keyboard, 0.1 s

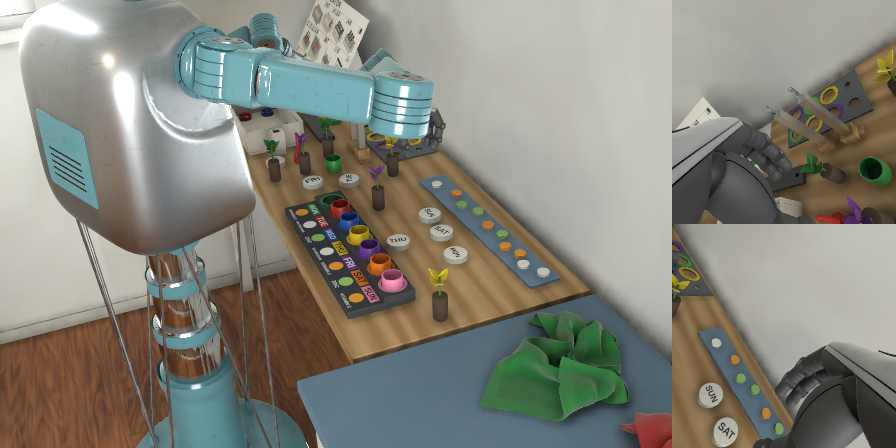R 109 750 1514, 0 100 0, 77 0 64, 47, tips 15 16 124, 22 78 125, 4 78 126. L -149 778 1889, -12 99 10, -67 0 -74, 51, tips 15 -14 124, 21 -80 125, 4 -80 125. Base. Camera 983, -4 52 85, 100 8 0

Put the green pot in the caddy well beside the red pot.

R> d19 r2 s12 L> d16 f18 s2 i1 j1
